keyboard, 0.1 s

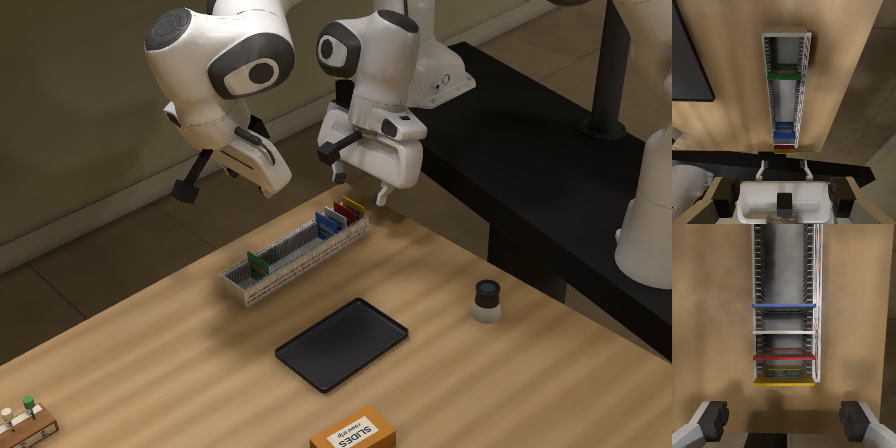R 5 838 1272, -24 94 -24, -69 0 72, 80. L -155 715 1117, 25 94 24, -69 0 72, 64. Camera 1675, -2 58 81, 100 4 0

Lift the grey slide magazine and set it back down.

R> a3 f7 s2
